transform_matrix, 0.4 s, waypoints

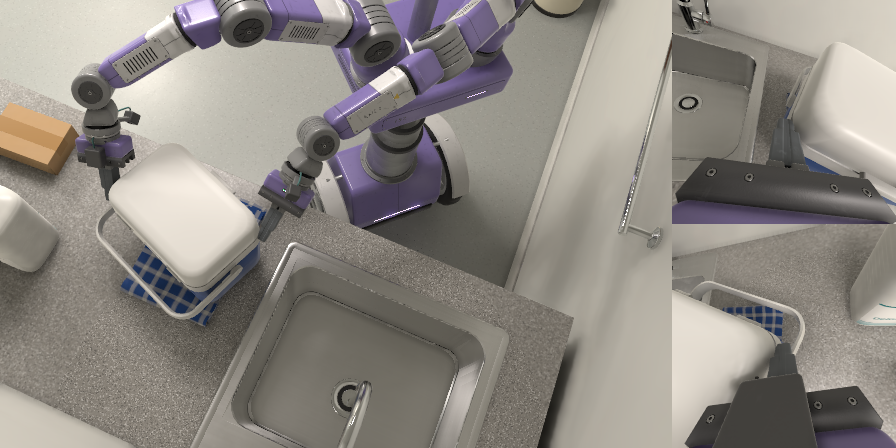R 168 -790 337, 57 -23 -79, -53 -84 -14, 0. L 358 -533 335, 44 -67 -60, -76 -63 15, 0. Camera 766 -605 1488, -30 17 -94, 37 93 5
right matrix: 0.626 -0.529 0.573 0.168 -0.497 -0.837 -0.230 -0.790 0.601 -0.141 -0.787 0.337; gripper: 0.000
left matrix: 0.481 -0.759 0.440 0.358 -0.384 -0.633 -0.673 -0.533 0.789 0.155 -0.595 0.335; gripper: 0.000

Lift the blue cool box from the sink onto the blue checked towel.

right matrix: 0.632 -0.505 0.588 0.148 -0.485 -0.849 -0.209 -0.795 0.605 -0.153 -0.782 0.340
left matrix: 0.482 -0.761 0.435 0.366 -0.386 -0.630 -0.674 -0.510 0.787 0.157 -0.597 0.334
